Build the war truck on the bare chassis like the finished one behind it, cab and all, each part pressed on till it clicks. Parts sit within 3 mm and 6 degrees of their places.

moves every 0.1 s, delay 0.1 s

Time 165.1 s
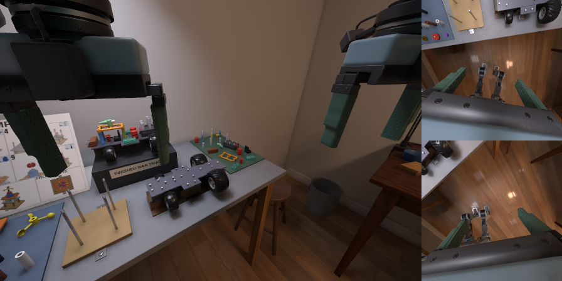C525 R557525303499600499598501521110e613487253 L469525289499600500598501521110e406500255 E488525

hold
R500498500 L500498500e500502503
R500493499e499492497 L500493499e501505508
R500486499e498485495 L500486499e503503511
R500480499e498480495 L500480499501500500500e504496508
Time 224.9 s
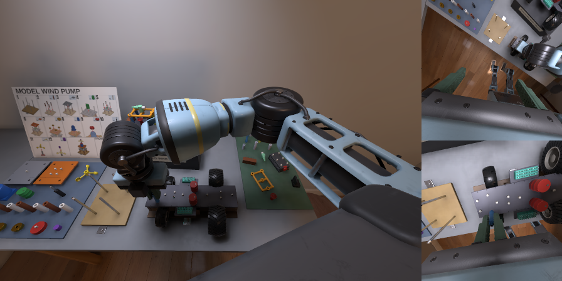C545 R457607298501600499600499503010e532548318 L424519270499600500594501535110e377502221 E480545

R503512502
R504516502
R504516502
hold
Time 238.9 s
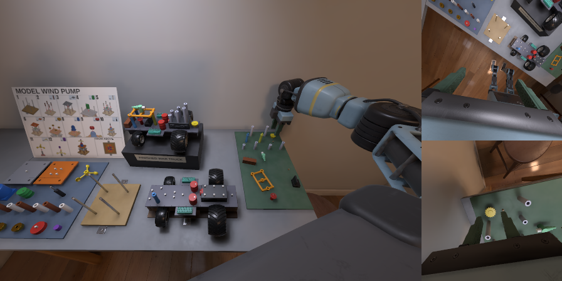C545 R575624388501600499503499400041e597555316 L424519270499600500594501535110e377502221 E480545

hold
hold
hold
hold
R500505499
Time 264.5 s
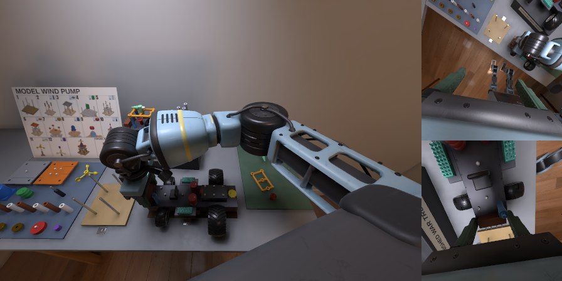C545 R450616303500600499502499400063e527555315 L424520270499600500594501535110e377502221 E480545

R500498500
R500492500
R500484500
R500474500
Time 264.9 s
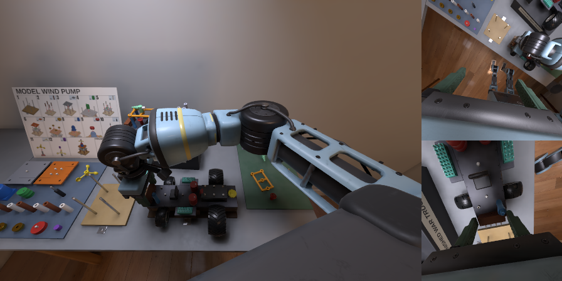C545 R450614303500600499502499400063e527554315 L424520270499600500594501535110e377502221 E480545

R501468500500500500472
R505471500
R512480500
R523489501500499499500
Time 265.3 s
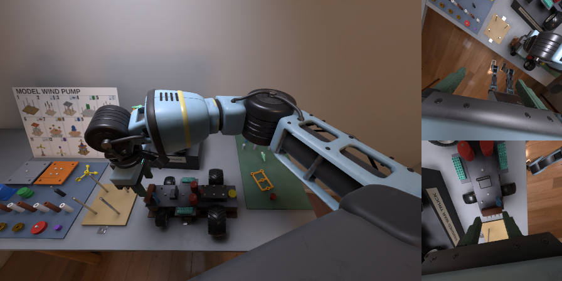C545 R452601303500600500502500400039e528547316 L424520270499600500594501535110e377502221 E480545

R534496501500498499500
R545501502500498500500
R552504502500497500500
R554506502499497500500
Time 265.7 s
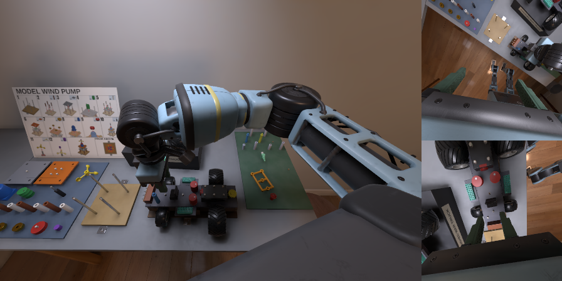C545 R468600304500600500505500400035e541546321 L424520270499600500594500535110e377502221 E480545

R554507502499497500500e554501506
R555507502
R555506502500498499500
R555507502500497499500
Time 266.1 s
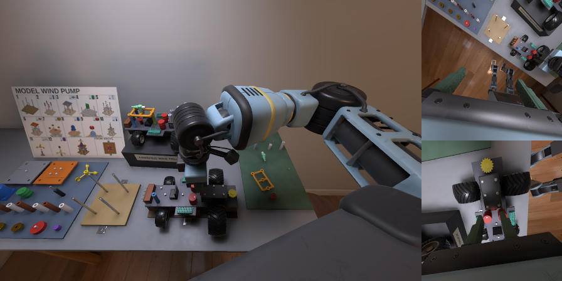C545 R492602305500600500508500400035e565547324 L425519270499600500594500535110e377502221 E480545

R554509502500497499500
R553512502500497500500
R552516502499497500500
R551520502e552504476
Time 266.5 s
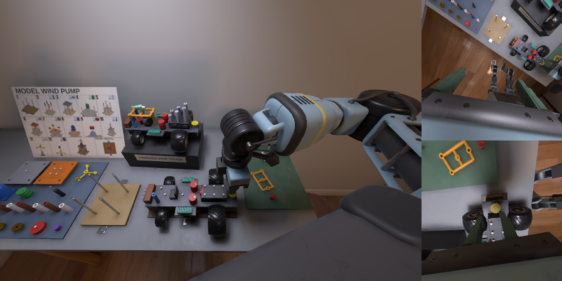C545 R516606306500600500513500401035e590549319 L425519270499600500594500535110e377502221 E480545

R550522502500498499500e551504472
R549523502500497500500e547504468
R548523502500497500500e544503465
R543521502500498500500e536501467
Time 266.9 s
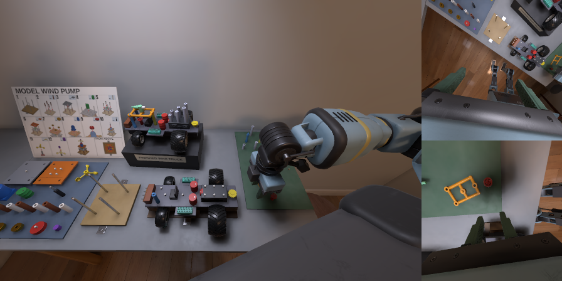C545 R538616307500600499517499401035e613551307 L425519270499600500594500535110e377502221 E480545

R536517502500498500500e527497472
R525512501e518498480
R516507501
R508504500
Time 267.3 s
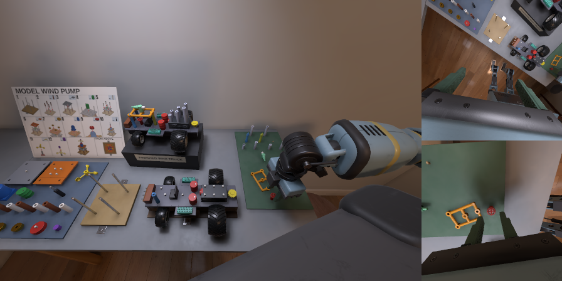C545 R552622308500600499520499402035e626551294 L425519270499600500594501535110e377502221 E480545

hold
hold
hold
hold
R500505501
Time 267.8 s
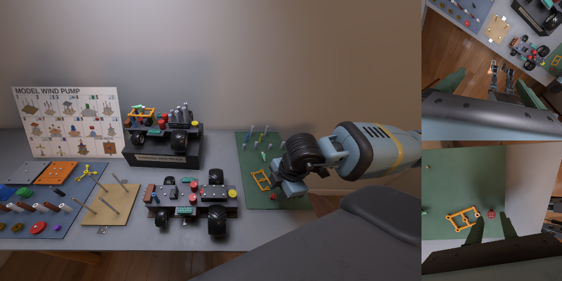C545 R553623308500600499519499402035e627551293 L425519270499600500594501535110e377502221 E480545

R500511501500499499500
R499513501
R499511501
R500507500
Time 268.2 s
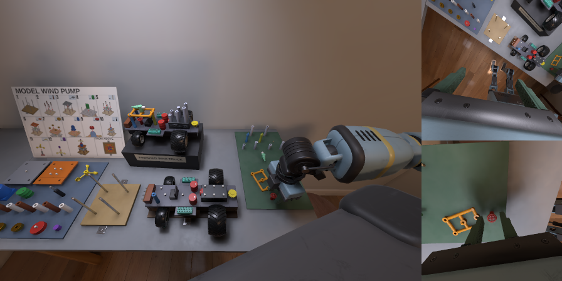C545 R553627308501600499520499402035e626552294 L425519270499600500594501535110e377502221 E480545

hold
hold
R500500500500500500465
hold
hold
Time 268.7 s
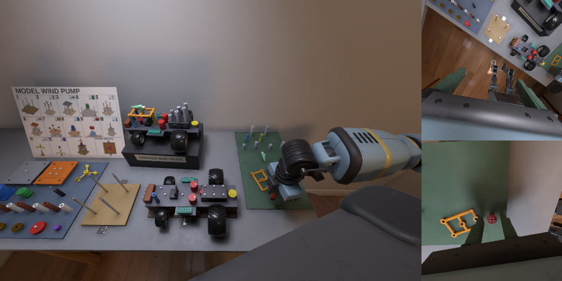C545 R553629308501600499520499402035e626553294 L425519270499600500594501535110e377502221 E480545

hold
hold
hold
R500492500
R498485500
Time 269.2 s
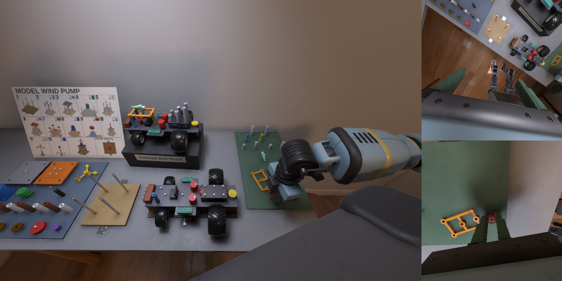C545 R553629308501600499520499402019e626553294 L425519270499600500594501535110e377502221 E480545

R490480499
R480477499
R468474499
R460474498
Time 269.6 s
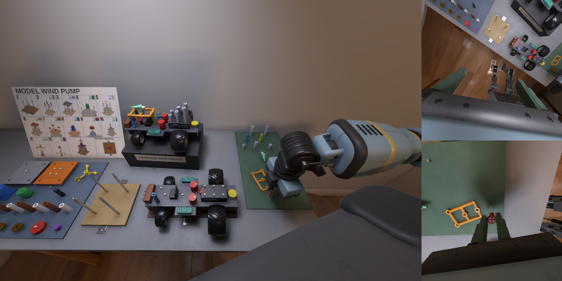C545 R548620308501600500520499402019e624551297 L425519270499600500594501535110e377502221 E480545

R456473498e461493534
R455473498e458491532
R455473497e455490529
R454475497e453490526
